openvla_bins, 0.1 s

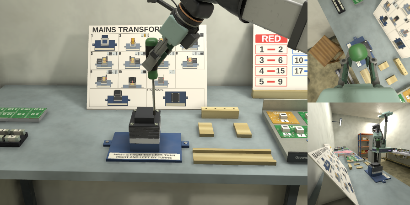R 0 -100 814, -52 60 61, 49 -37 79, 32. Base. Camera 505, -2 -91 -41

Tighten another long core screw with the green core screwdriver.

128 128 128 128 99 115 70 128 128 128
